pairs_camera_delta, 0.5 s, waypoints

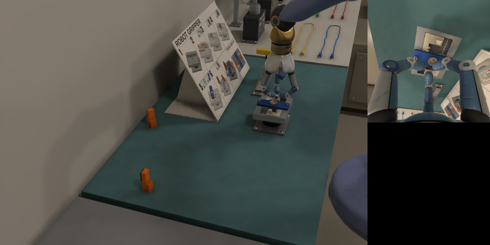R 292 -84 1438, 4 85 53, -80 -29 53, 17, tips 0 -17 133, 14 8 132, -14 8 132. Camera 817, -4 -84 -54

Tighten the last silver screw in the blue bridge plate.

position x=-18 y=-3 z=+6 rotation rx=-2.6 ry=-56.3 rz=-35.6 thumb thumb_x=+0 thumb_y=+0 thumb_z=+0 index index_x=+0 index_y=+0 index_z=+0 middle middle_x=+0 middle_y=+0 middle_z=+0
